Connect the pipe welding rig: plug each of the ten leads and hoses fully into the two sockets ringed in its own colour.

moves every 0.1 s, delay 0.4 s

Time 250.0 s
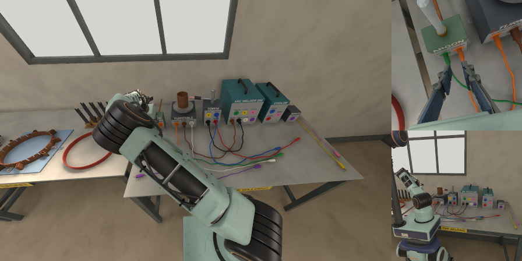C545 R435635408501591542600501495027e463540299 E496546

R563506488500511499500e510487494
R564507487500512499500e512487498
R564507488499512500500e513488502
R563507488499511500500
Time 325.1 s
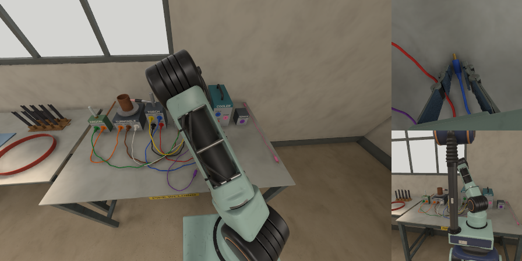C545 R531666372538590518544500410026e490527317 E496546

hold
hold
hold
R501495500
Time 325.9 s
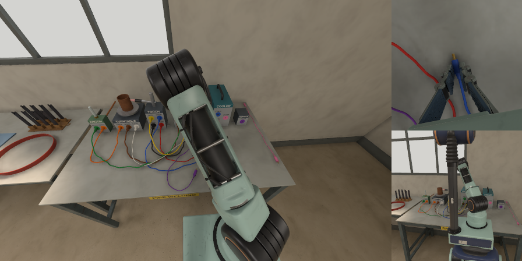C545 R531666372538591518544500410014e490527317 E496546

R505456522500481500500
R506463529500476500500
R507472535500473500500
R508481538499470500500
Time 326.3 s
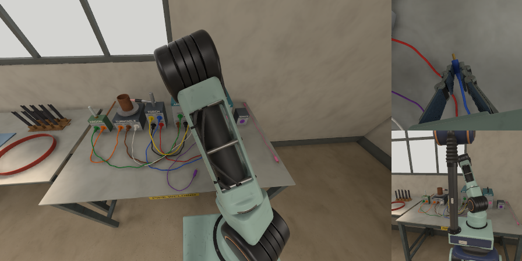C545 R531653375536591522552500414014e496519311 E496546

R508486540500469500500
R508487540500469501500
R507488539500469501500e545504511
R507492538501471501500e542508514
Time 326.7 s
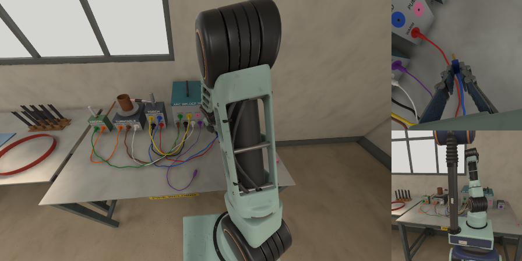C545 R534638388526591533579500439014e512510306 E496546

R505498535501475500500e541513517
R504505531501481500500e534517519
R503511525500488501500e523518519
R501512517500493500500e513514516
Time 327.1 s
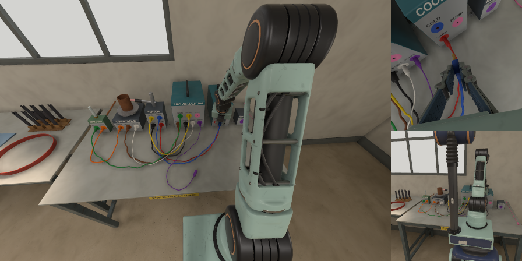C545 R537633405509591541598500480014e530510310 E496546

R500510510e506509511
R500505505501499500500e501504505
hold
R500500500
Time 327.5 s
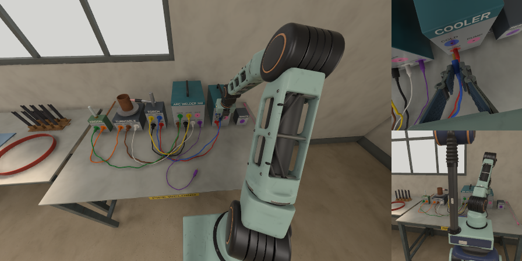C545 R539635417498591542600500505014e544517318 E496546

hold
hold
R501500503500499500500
R502500507
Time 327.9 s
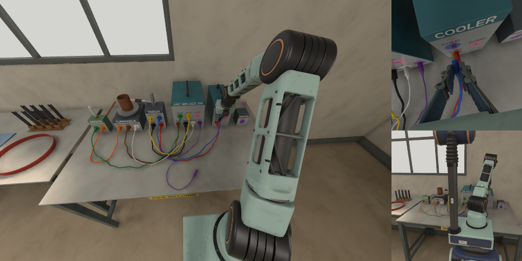C545 R539637419497591542600500506014e546519321 E496546

R502500509
R500500507
R499500507
R499500507
R500500509
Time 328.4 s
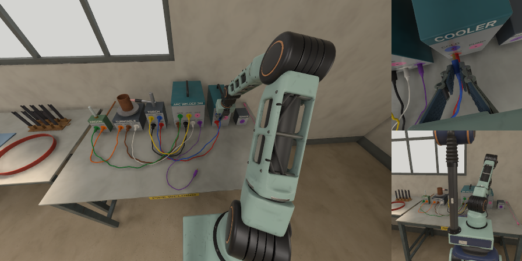C545 R540637421497591542600500507014e547521322 E496546

R499499510501499500500
R499499512502499500500
R498498514504500500500
R498497514505500500500
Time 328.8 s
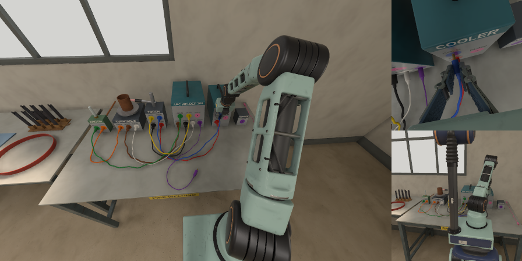C545 R540637424497591542600500507014e547522324 E496546

R497496517505500500500
R497495518505500501500
R497495517506500501500
hold
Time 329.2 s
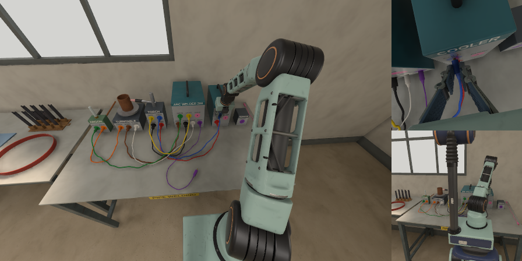C545 R540637427497590543600499507014e547523326 E496546

hold
R499497508502499500500
R500499502500500500512
R500499500500500500500
